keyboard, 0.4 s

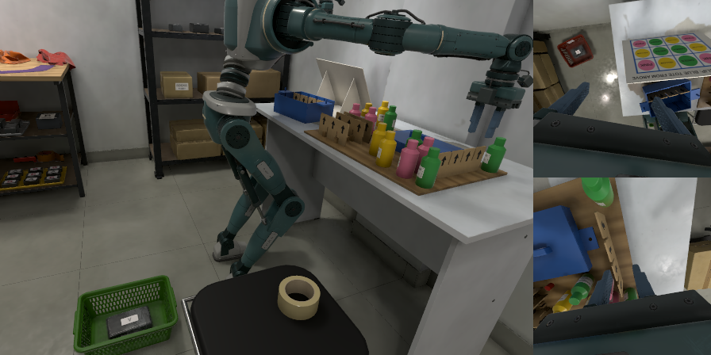R 594 219 838, 0 100 1, 45 1 -89, 36. L 280 11 1760, 1 100 0, 10 0 -100, 110. Base. Camera 1119, 3 43 90, 100 -7 0

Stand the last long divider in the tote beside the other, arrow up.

R> a4 f12 w7 x14
